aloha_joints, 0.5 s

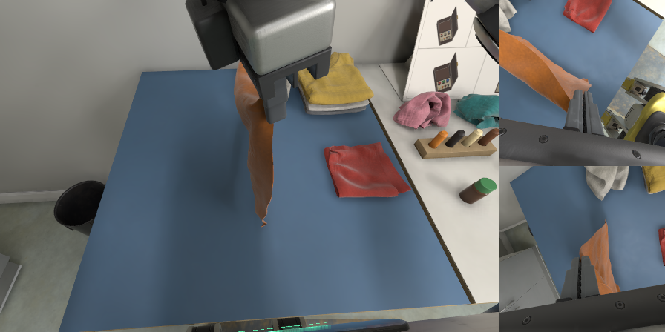R joints 88 20 -61 75 84 -100 -119, 535 -58 368, 13 27 -95, -12 -95 -29, 2. L joints 112 14 -81 113 107 -85 -153, 302 -47 376, 11 -19 -98, -96 -26 -6, 2. Torso joints 443. Base. Head -5 55. Camera 112 -6 545, 57 -5 -82, -9 -100 0
[1.954, 0.248, -1.408, 1.980, 1.869, -1.483, -2.673, 0.02, 1.542, 0.349, -1.061, 1.311, 1.470, -1.743, -2.070, 0.02, 0.443, 0.000, 0.000, 0.000, -0.088, 0.959]

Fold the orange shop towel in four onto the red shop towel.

[1.945, 0.203, -1.412, 1.964, 1.864, -1.492, -2.719, 0.00, 1.574, 0.347, -1.091, 1.326, 1.441, -1.779, -2.193, 0.05, 0.443, 0.000, 0.000, 0.000, -0.088, 0.959]
